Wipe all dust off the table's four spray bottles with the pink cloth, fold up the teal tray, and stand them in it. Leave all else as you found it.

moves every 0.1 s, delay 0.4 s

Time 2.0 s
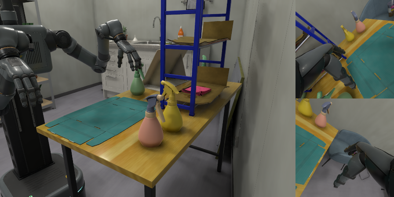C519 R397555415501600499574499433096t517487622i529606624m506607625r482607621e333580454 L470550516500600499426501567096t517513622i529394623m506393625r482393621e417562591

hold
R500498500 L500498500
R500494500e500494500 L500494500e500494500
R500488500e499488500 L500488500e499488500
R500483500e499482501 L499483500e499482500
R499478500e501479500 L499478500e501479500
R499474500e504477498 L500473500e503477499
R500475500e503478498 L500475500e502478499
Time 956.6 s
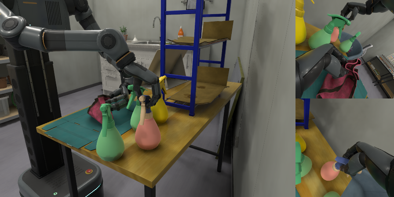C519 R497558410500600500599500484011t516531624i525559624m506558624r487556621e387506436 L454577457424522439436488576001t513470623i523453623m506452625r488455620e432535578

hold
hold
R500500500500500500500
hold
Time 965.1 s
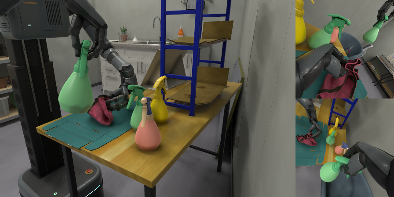C519 R456513389475596490583527549011t518531623i525559624m506557625r487554621e371490412 L454577457424522439436488576001t513470623i523453623m506452625r488455620e432535578

R480498524506466508500e501479497
R485499537505467511500e506483502
R486499546504468513500e509480503
R482499542507471510500e502477499
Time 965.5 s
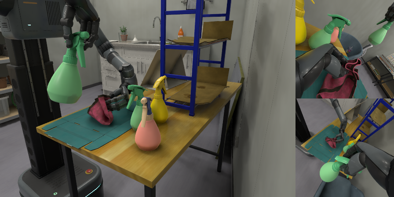C519 R447509396476596483542526587011t518531623i525559624m506557625r487554621e371481410 L454577457424522439436488576001t513470623i523453623m506452625r488455620e432535578

R477499535512474505500e494477495
R481506536515479498500e486482494
R488515542516484491500t503534484m500488494r500496499e486492492
R495523547515488487500e485506492
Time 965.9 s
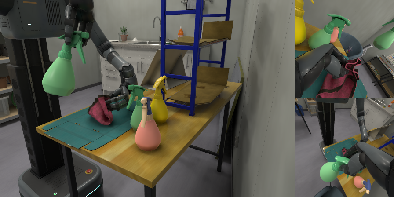C519 R439509414471593476487521597011t518531623i525559624m506557625r487554621e372470409 L454577457424521439436488576001t513470623i523453623m506452625r488455620e432535578

R500525547513491486500
R501521538510494488500
R501515528508496491500
R500508514505498495500t503534485r500495498
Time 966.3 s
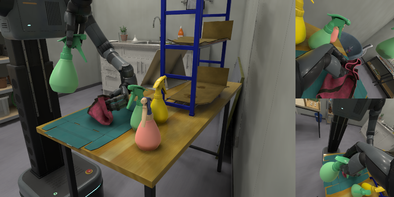C519 R434514431486598490463505593011t518531623i525559624m506557625r487554621e366466406 L453577457424522439436488576001t513470623i523453623m506452625r488455620e432535578

R500503505
R500500501
hold
hold
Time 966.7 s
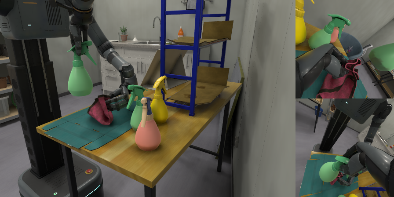C519 R434521443499600500457500590011t518531623i525559624m506557625r487554621e363471405 L454577457424522439436488576001t513470623i523453623m506452625r488455620e432535578

R496502495503500497500 L498501502500499501500
R491505490506500494500 L496502503500498502500
R484514484509501491500 L495503503500497502500
R480523481512501489500 L495502503500497501500
R479533479513500488500e462515494 L495502503500497501500
